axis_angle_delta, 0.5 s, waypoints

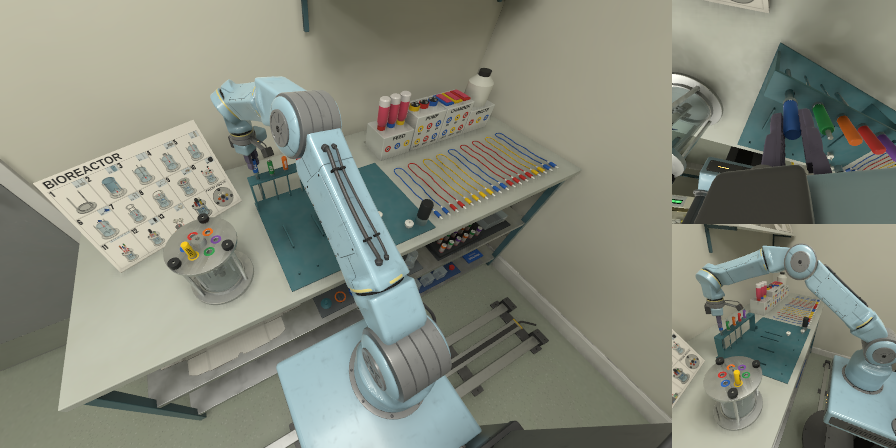R 704 91 197, 1 0 -100, 64 -77 1, 15. Base. Camera 8 151 711, 56 -28 -78, -45 -90 0

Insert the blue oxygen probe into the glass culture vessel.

position: -1.1 1.0 13.6; gripper: 0.0
base: 0.0 0.0 0.0
